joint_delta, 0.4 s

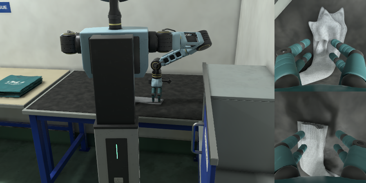R joints 84 58 -124 126 -118 61 83, 323 -213 846, 0 0 -100, -99 13 0, 67, tips 19 -42 131, 19 41 131, -19 41 131, -19 -42 131. L joints 85 17 -124 118 -113 62 153, 285 35 846, 0 0 -100, 70 71 0, 44, tips 19 31 131, 19 -30 131, -19 -30 131, -19 30 131. Torso joints 769. Base. Camera -1339 -157 1562, 93 4 -38, 3 -100 -2

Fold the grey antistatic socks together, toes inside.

R543584537557552558428503t500499500i500502500m500502500r500498500 L558521513557544511392502t500501500i500498500m500497500r500501500 B500500500
